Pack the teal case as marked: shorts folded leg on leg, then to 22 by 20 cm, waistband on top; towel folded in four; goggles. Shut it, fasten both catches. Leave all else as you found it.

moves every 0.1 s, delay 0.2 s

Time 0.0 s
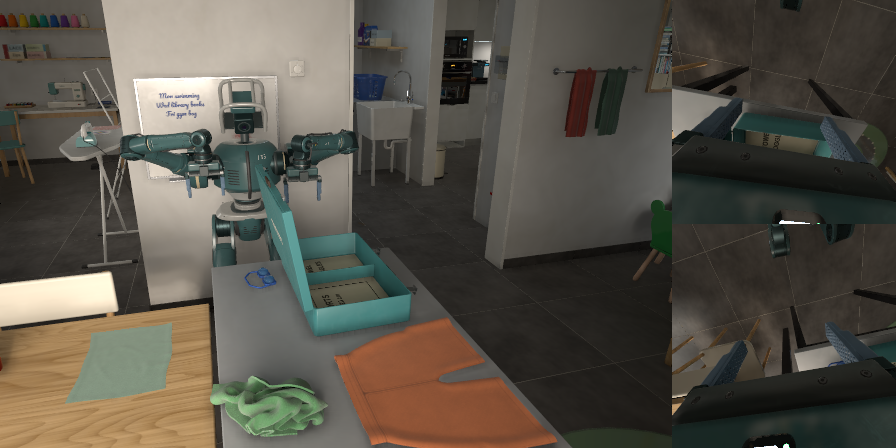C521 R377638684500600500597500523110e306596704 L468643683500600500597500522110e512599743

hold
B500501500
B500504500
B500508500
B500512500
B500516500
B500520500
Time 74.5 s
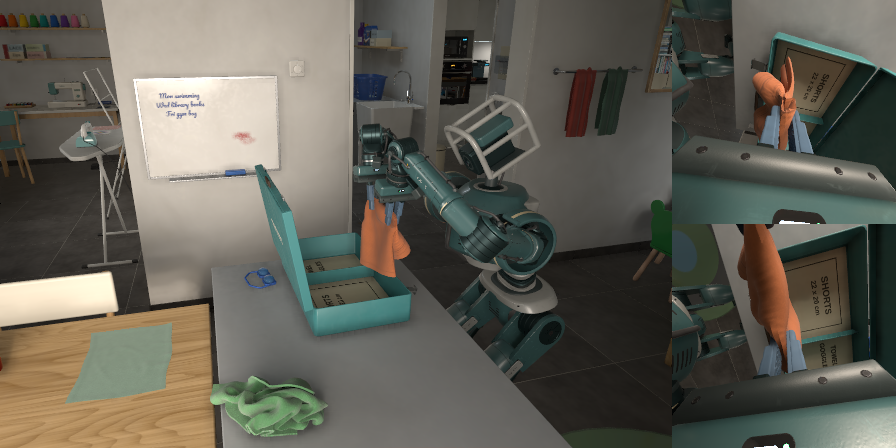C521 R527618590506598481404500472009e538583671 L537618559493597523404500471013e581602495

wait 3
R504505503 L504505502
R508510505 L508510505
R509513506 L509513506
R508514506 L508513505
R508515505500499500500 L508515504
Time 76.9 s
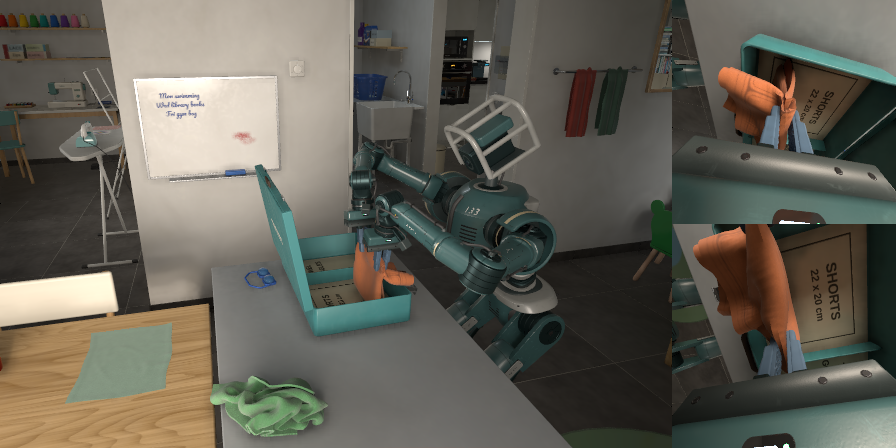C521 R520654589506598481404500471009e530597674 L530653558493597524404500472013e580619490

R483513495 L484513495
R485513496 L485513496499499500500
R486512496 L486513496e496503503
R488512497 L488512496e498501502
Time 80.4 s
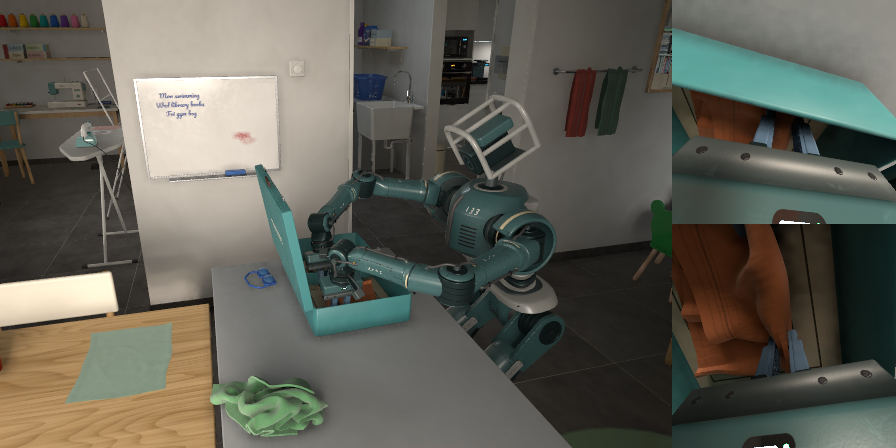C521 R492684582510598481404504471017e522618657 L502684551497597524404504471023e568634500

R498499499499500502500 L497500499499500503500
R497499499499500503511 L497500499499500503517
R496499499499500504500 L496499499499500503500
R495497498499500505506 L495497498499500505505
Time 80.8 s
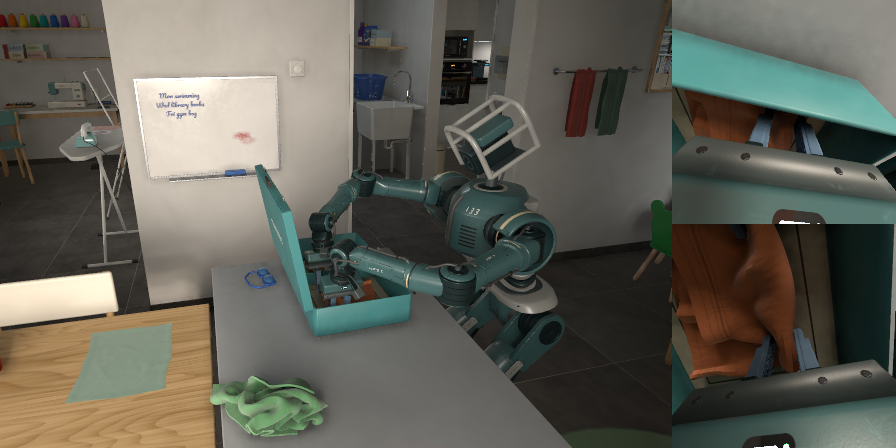C521 R491684582506598480404500471037e523618658 L501684551492597523404499471038e569633499

R491495498498500509500 L490494497497500509500
R487491497496500512500 L486491497496500512500
R487484497496500510500 L487484497497500510500
R490477498498500507500 L491476498498500507500
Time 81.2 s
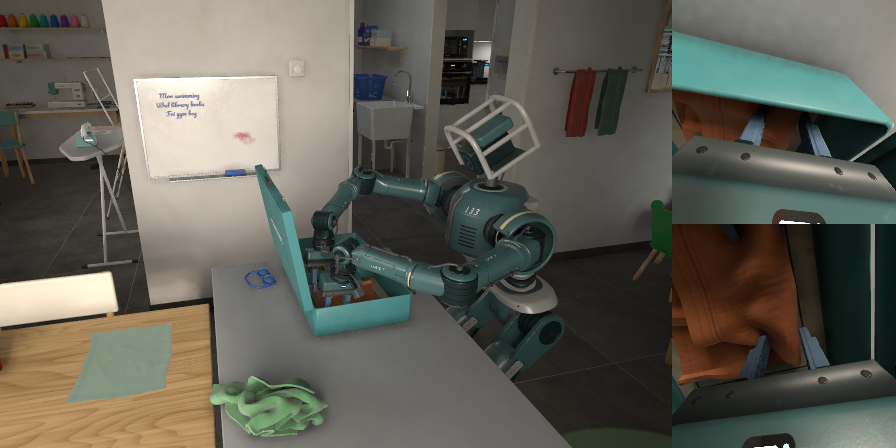C521 R487682581494597477405487471043e523615660 L497681550481596519405487471043e570632498

R498469499500500502500e502492502 L497468500500500502500e500482500
R505463501501500497505e505481499 L505463501501500497505
R512463503502500494500 L513462502502500494500
R519465502502500493500 L519465504502500493500
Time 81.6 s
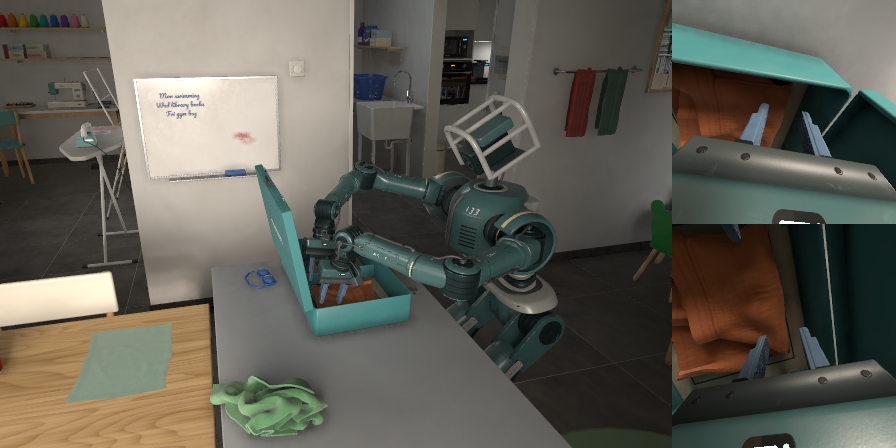C521 R485672580489596475406482471043e524612661 L495671549476595518406482471043e570628498

R524471503502500493500 L522470504502500494500
R524473505502500495507 L524473503501500494507
R523476507503498497500 L524476501501499495500
R522479508503495498505 L523479500500499495506
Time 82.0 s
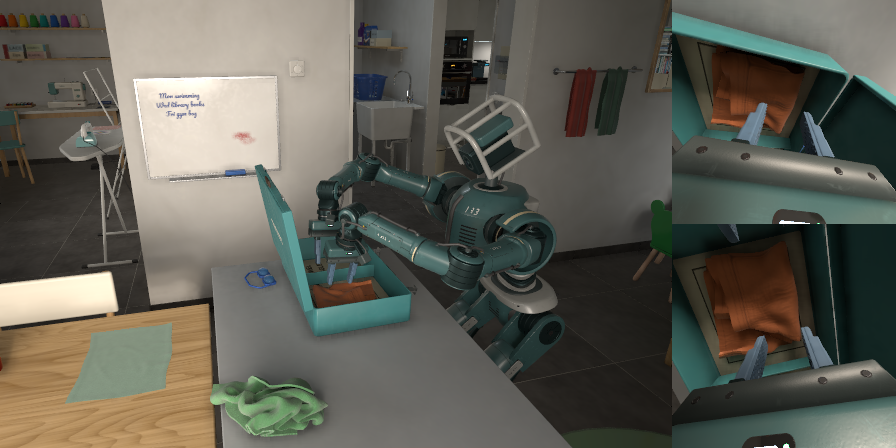C521 R494656582499598478405492471055e527602662 L504655551486597521405492471055e571620497

R521482509503492499500 L522482498498498495500
R521483510503489499507 L522484497497498496506
R520485512504487499500 L521485495497497496500
R519487513504487500506 L521487494497496496506
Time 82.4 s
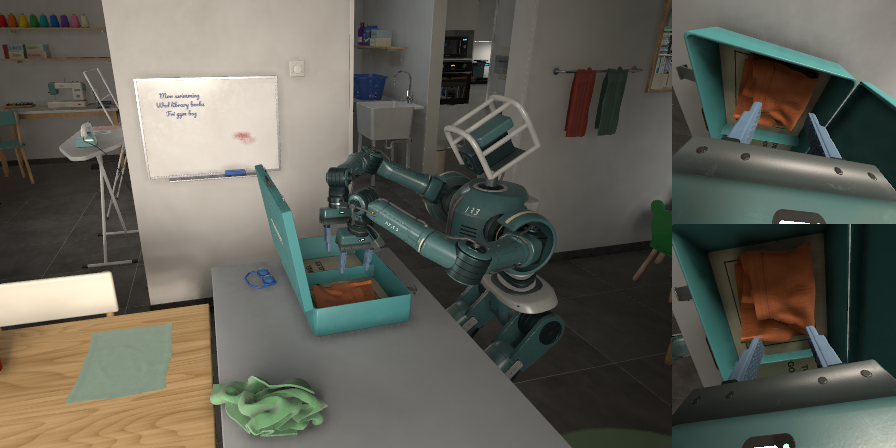C521 R502649585502598482407495462064e528599664 L512648550491598519405497469065e574617496

R518489512504486500500 L520489494496496497500e509489495
R518490512505485500507e505491505 L520490494495497498507
R518491513505485500500 L519491493495497498500
R517492513504486501500 L518493493496496497500
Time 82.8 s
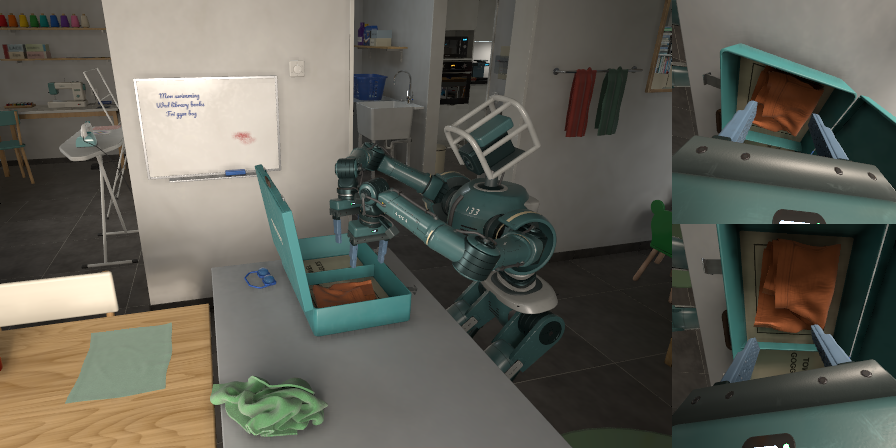C521 R510643590505599488417498444077e530596668 L521643548494599513407499464077e577613494

R510496508503491501500 L511496496
L504499498
hold
R500500500500500499500
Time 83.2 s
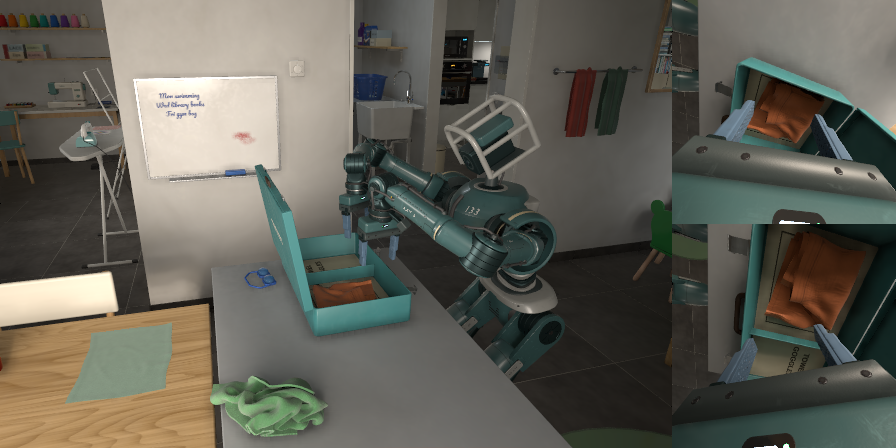C521 R516640594505600494427500431080e531593670 L527640545497600508408500460080e580610492

hold
hold
B500502500
B500505500
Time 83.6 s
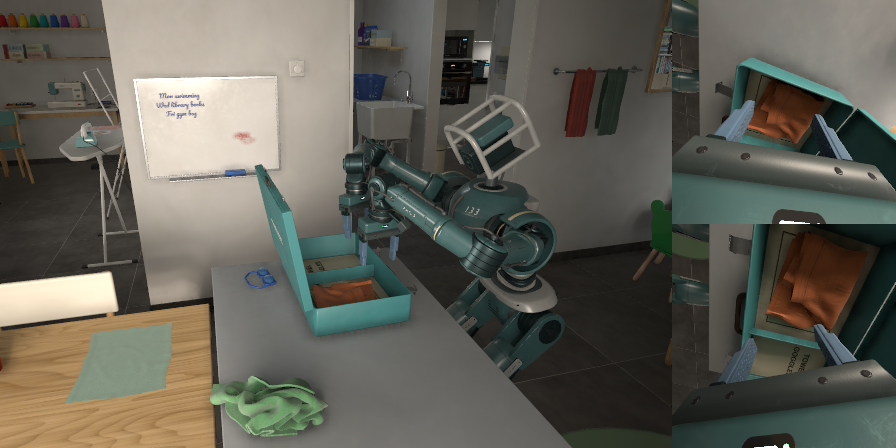C521 R516640594506600494427500431080e531593669 L527640545497600508408500460080e580610492

B500509500
B500512500
B500516500
B500519500
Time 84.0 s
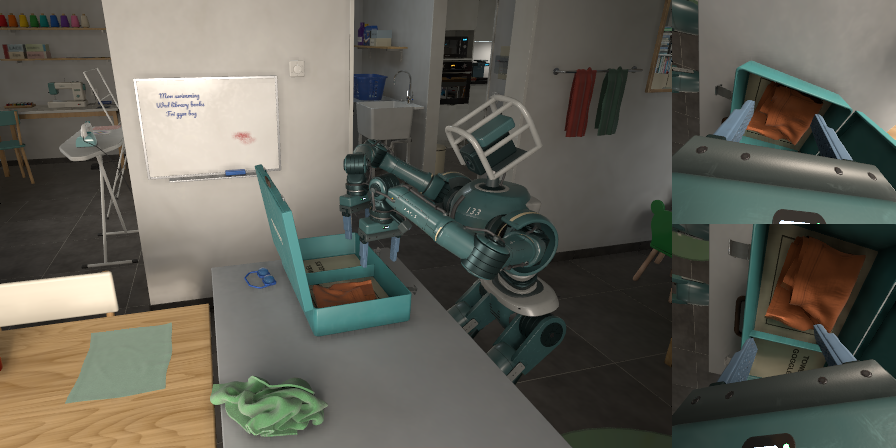C521 R516640592506600494427500431080e532593668 L528640543497600508408500460080e581610490

B500522500
B500525500
B500528499
B500530499
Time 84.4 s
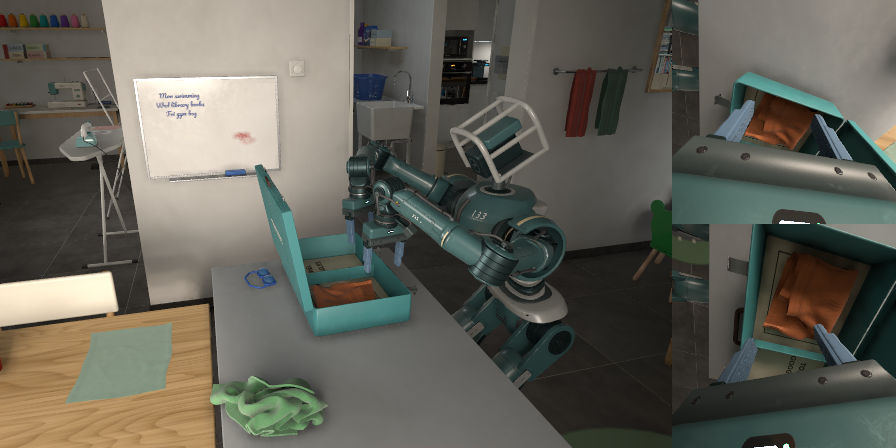C521 R519640582506600494427500431080e534593658 L530640534497600508408500460080e583610480

B500533500
B500535500
B500536500
B500537500
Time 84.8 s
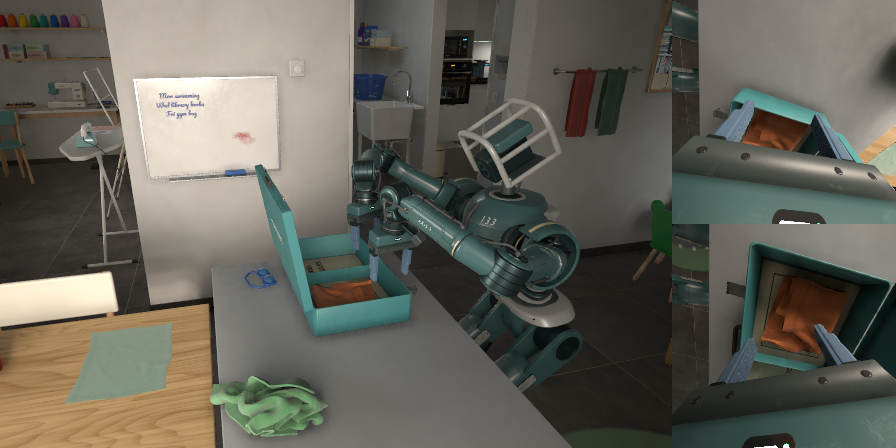C521 R522640571506600494427500431080e537593648 L533640522497600508408500460080e586610470

B500539500
B500540499
B500540499
B499540500
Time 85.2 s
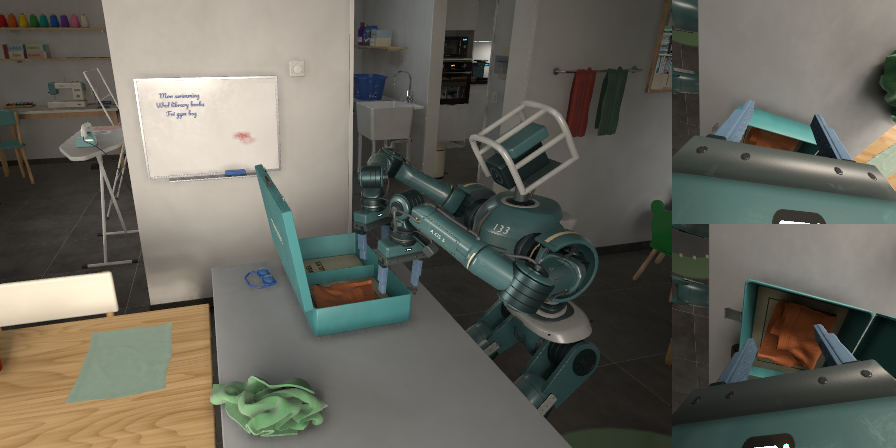C521 R526640555506600494427500431080e541593633 L537640507497600508408500460080e590610455

B499540500
B500539500
B500538500
L500500501499500500500 B500537500
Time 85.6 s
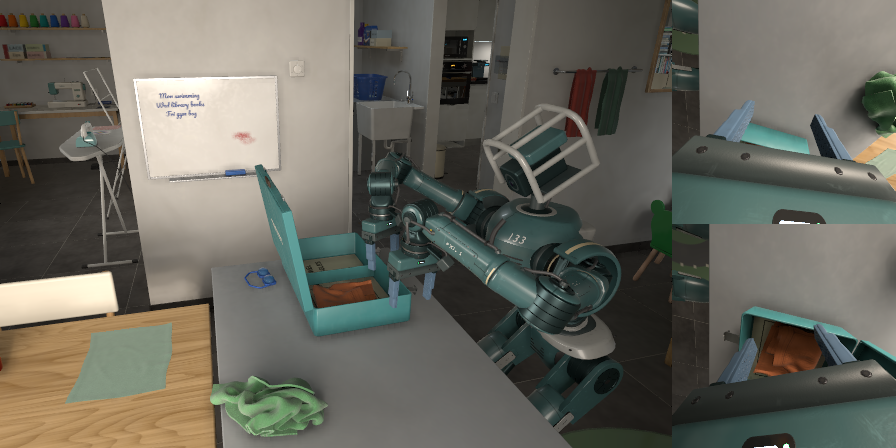C521 R531640539506600494427500432080e546593616 L542640490497600508408500460080e594610438

B500536499
B500534499
B500531500
B500529500
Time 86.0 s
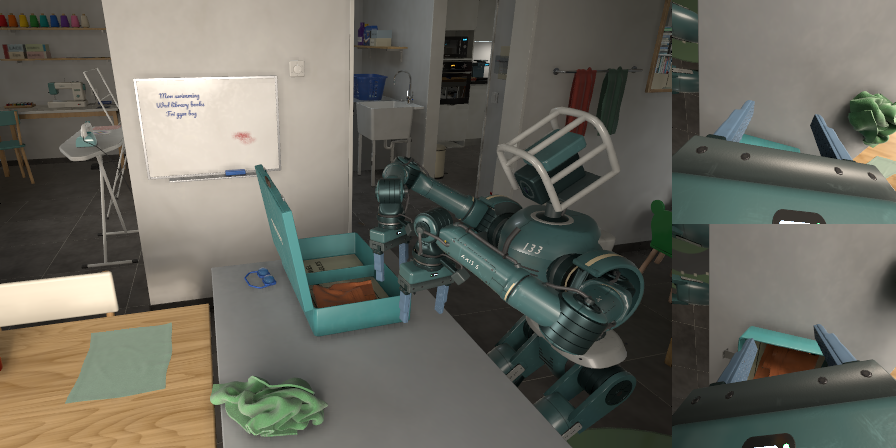C521 R534640524506600494427500432080e550593601 L546640475497600508408500461080e598610423

B500527500
B500524500
B500521500
B500518500
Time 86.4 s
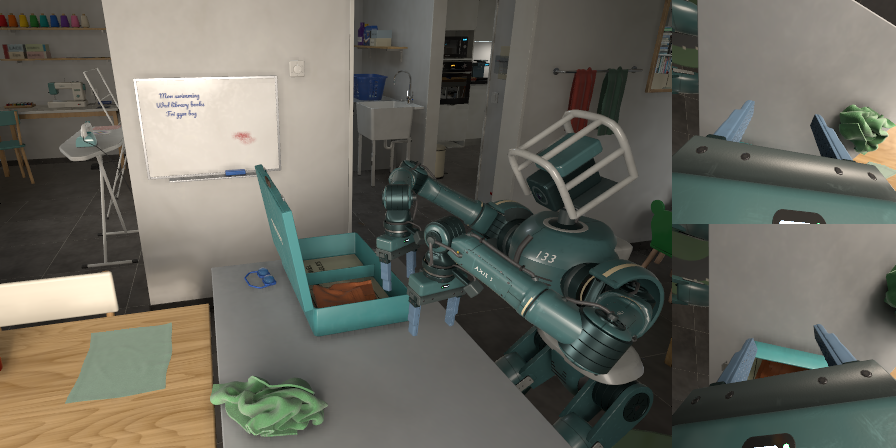C521 R538640511506600494427500432080e553593586 L549640462497600508408500461080e601610409

B500514500
B500511500
B500507500
B500504500
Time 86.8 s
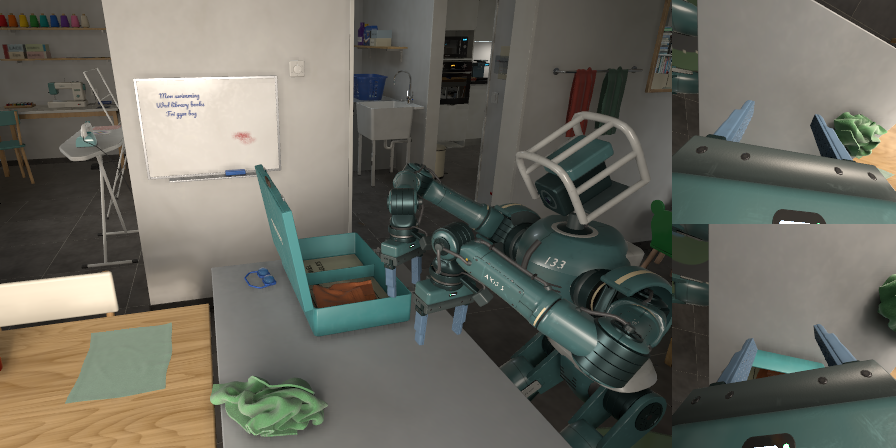C521 R539640505506600494427500432080e555593581 L551640457497600508408500461080e603610403

hold
hold
R499500500500499500500 L499500500
R497500499500496501500 L496502499501498501500
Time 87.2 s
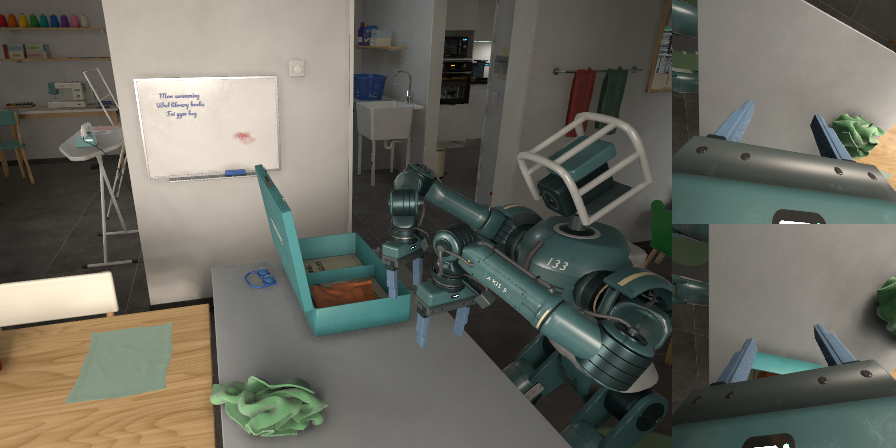C521 R540640504506600494427500432080e555593579 L551640455497600508408500461080e603610401

R494501498500493502500 L492504497501496501500
R493501498501490502500 L489505496502495501500
R492501498501489502505 L488504497502494502506
R491500498500489503500 L487504497502494502500
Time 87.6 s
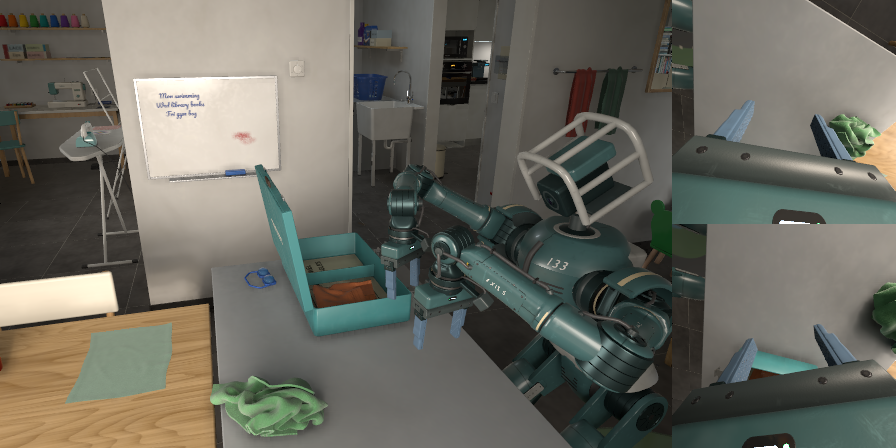C521 R538640504505600494432499427080e555594579 L549641455495600509410500457080e603611401

R491501498500488503500 L487505496502494502500
R491501497501487503500 L486506496502493502500
R490501496501487504505 L485506496502492503505
R489501496500486504500 L484507496502492503500
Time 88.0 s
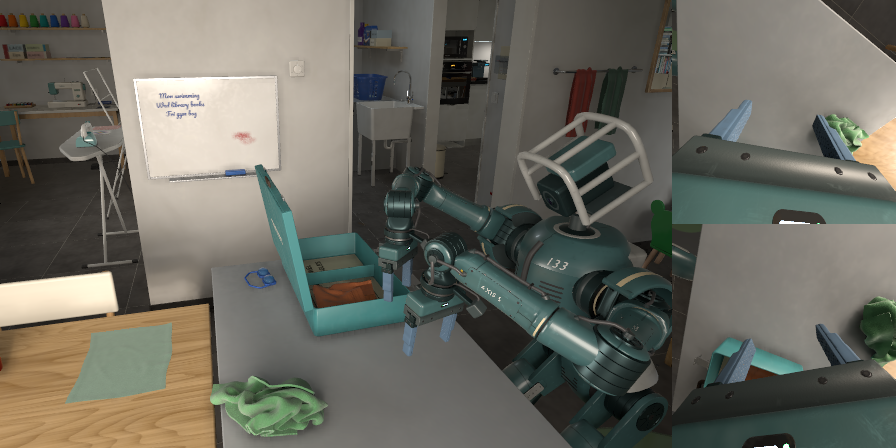C521 R534641503501600496448497415085e554595576 L542644453491599512415499448086e602613402

R487501497500484504500 L482507495503492503500
R487501497501483504500 L481507495503491503500
R487501496501483504506 L481507494503491503506
R487501495501483504500 L481507494503491503500
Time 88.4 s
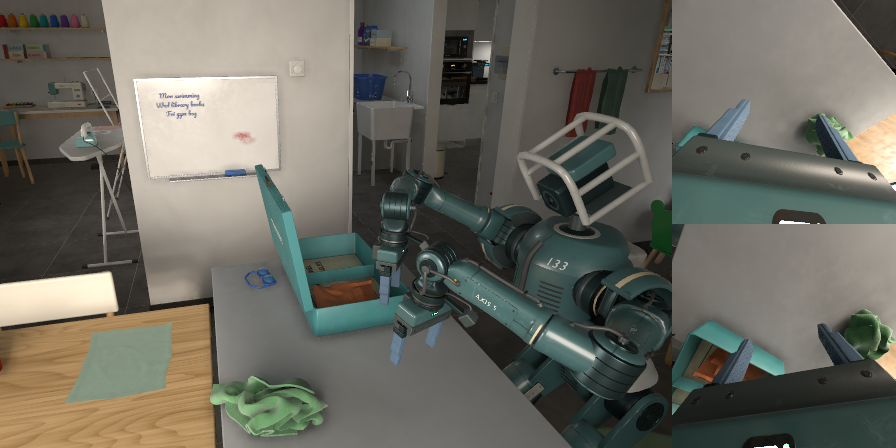C521 R529641501496600496469496405090e553597574 L535647451486598514422498438091e601615402

R487501496500483504500 L481508494503491503500
R487501496500483505500e500500497 L481508495503491503500e497501502
R487501496501483505506 L481507495502491503505
R487501496501483504500 L481506495502491503500
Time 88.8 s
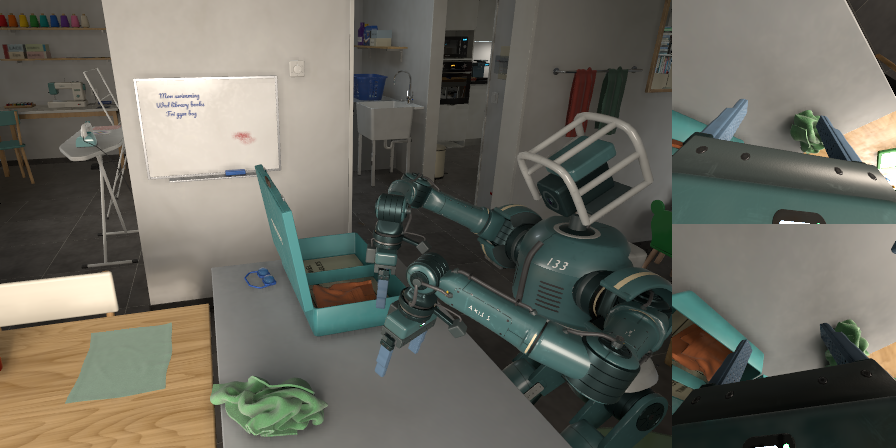C521 R524642500492600496491495401096e552598572 L528650449481597516430498429097e600617402

R488501496501484504500 L482507494503491503500
R488501496500485504500 L483507495503492503500
R489500496500486504508 L485506495502492503508
R490501497501487503500 L486506496502493502500
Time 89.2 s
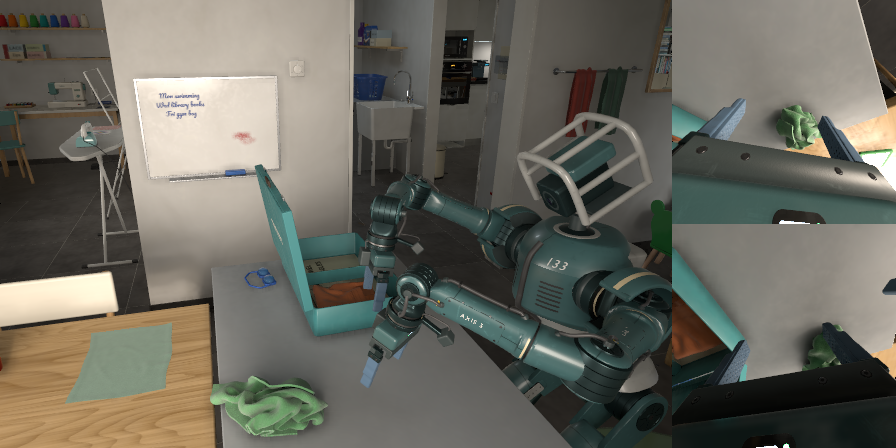C521 R518642498487599494515497401102e552598570 L520652447475595517440498420102e599618404

R491501497501488503500 L486505496502494502500
R492501496500488503500 L487504496502494502500
R492500497500489503500 L488504496502494502500
R492500497500490502500 L489504496502494502500
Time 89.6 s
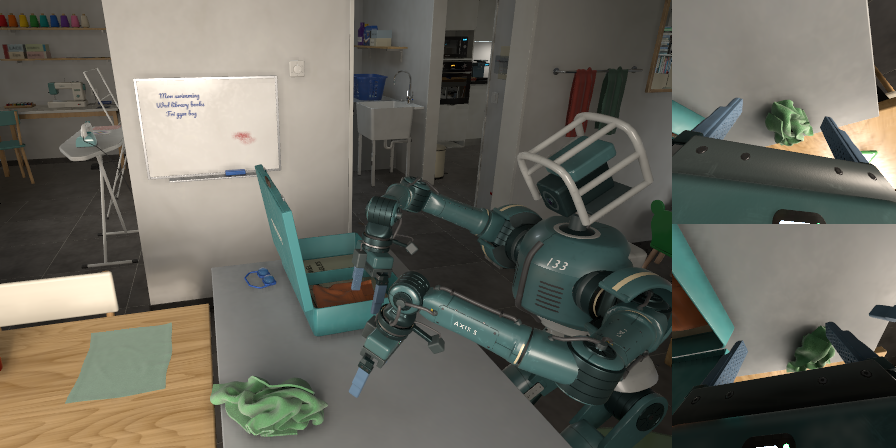C521 R514643496484598492534498406110e552600569 L514655445470594517448499415110e597620405

R493500497500491502500 L490504497501495502500
L494503498501497501500
R499500500 L498501500
hold
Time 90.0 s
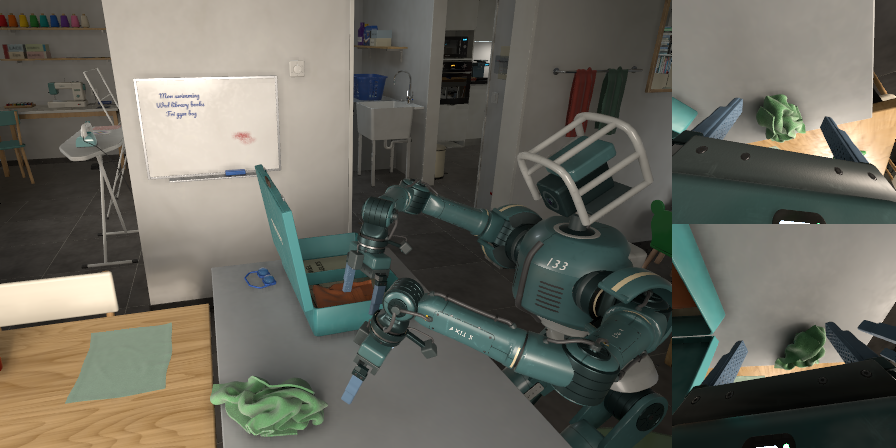C521 R511643495482598490547499412110e551601568 L509656443467593517455500411110e596621406

hold
L499500502505498501490
L497500503511497501478
L496500503514496501500
L495500504514495502479
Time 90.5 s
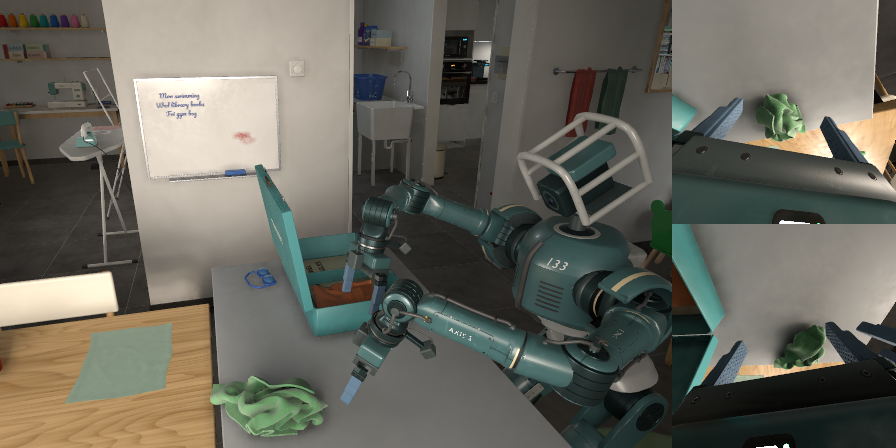C521 R511643495482598490547499412110e551601568 L509657444466592521457504410100e596623405

L494501505515494502500e505508494
L493502506516495502482
L492503507517495502500
L491505507517494502483
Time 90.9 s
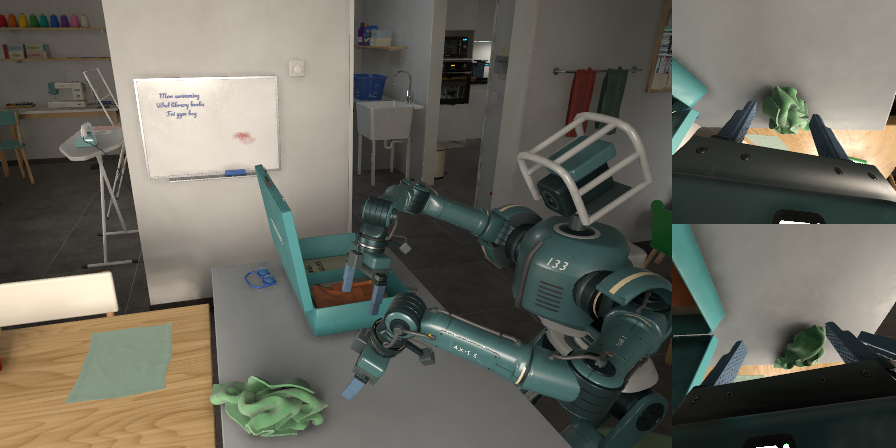C521 R511643495482598490547499412110e551601568 L507657446462586535463520410075e598626403

L489506507516494502500
L488507508515495501488
L487508510513496501500
L486509510511496502495
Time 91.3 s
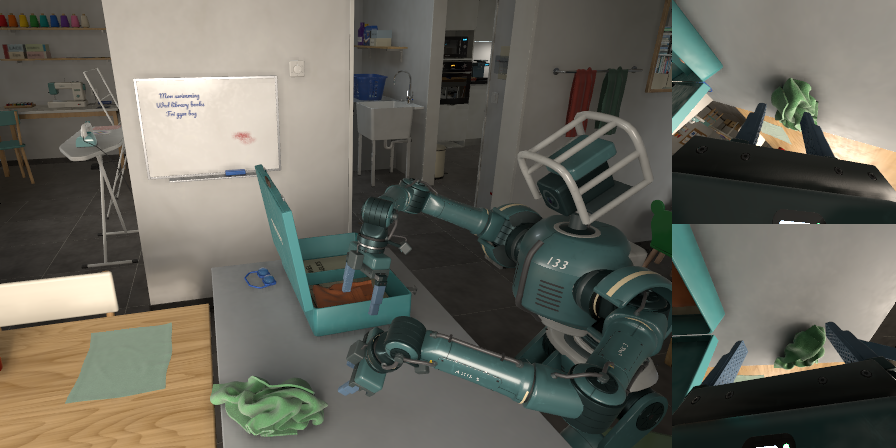C521 R511643495482598490547499412110e551601569 L503659449456572553470543415045e598634403

L486510509509497501500
L487511508507498501500
L488510508504499501500
L489510507
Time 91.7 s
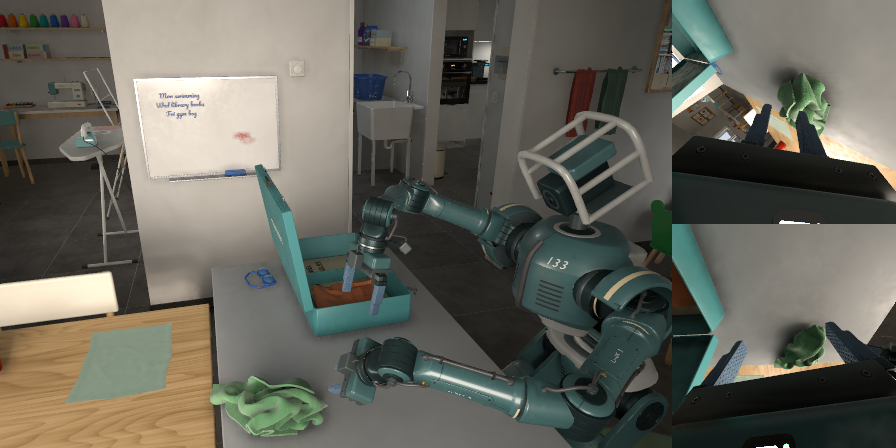C521 R511643495482598490547499412110e551601569 L497662452452564560473555421035e597638405

L489511506
L490513506
L490514507
L491514506
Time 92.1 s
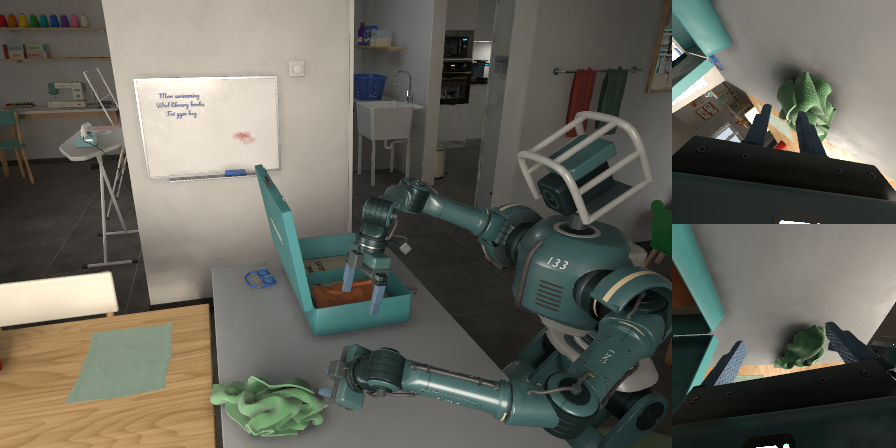C521 R511643495482598490547499412110e551601568 L493667455451561562473558423035e593641410

L494509504
hold
hold
hold
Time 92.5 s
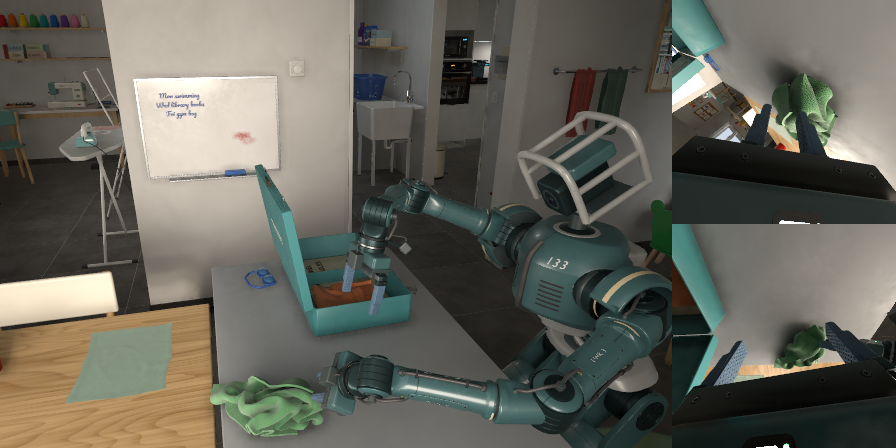C521 R511643495482598490547499412110e551601568 L489672458451561562473557423035e590643414

L498502502
L497504504
L495507508
L493509510
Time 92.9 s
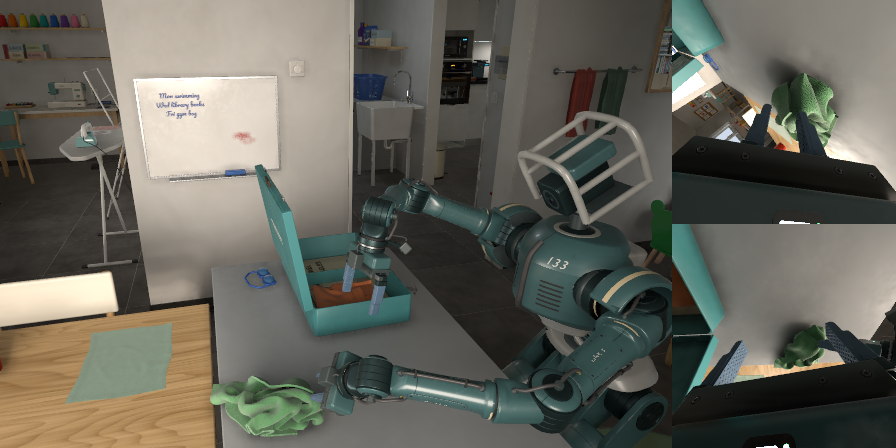C521 R511643495482598490547499412110e551601568 L488672458451561562473557423035e590643414

L492510513
L492509512
L494507510
L496505507
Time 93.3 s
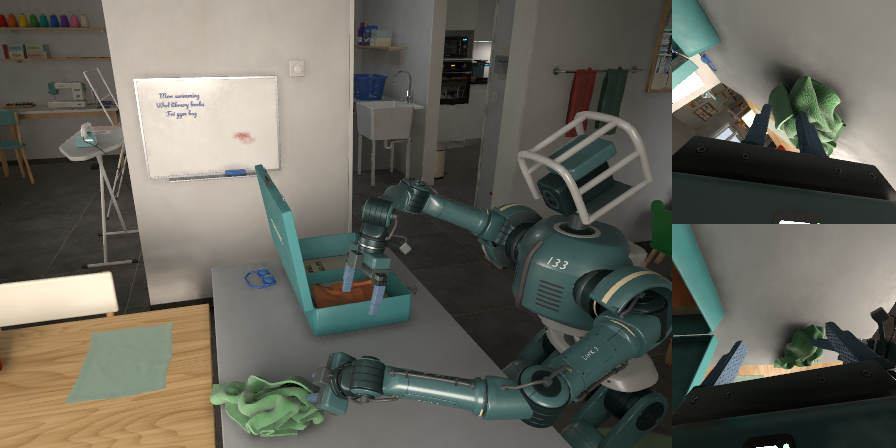C521 R511643495482598490547499412110e551601568 L486676463451561562473557423035e587645419

L498503503
L499501501
hold
hold
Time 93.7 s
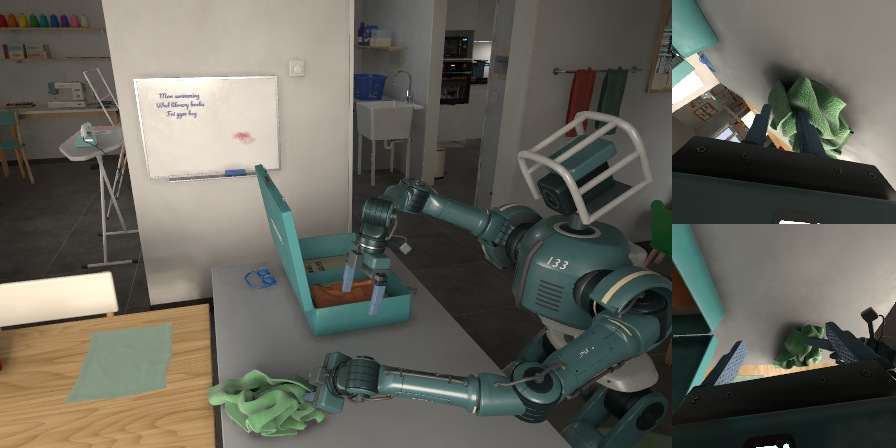C521 R511643495482598490547499412110e551601568 L484678465451561562473557423035e585645422

hold
hold
hold
hold
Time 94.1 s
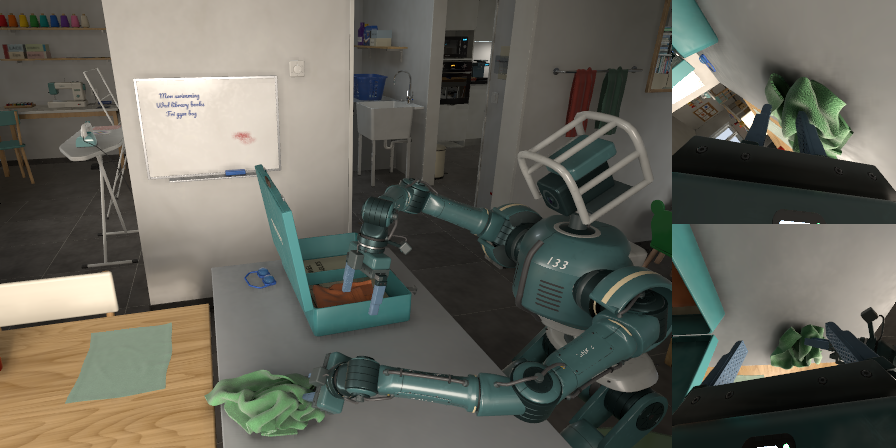C521 R511643495482598490547499412110e551601568 L484678465451561562473557423035e585645422

hold
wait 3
L503494496
L507487492e506493486
L508483490e508491484
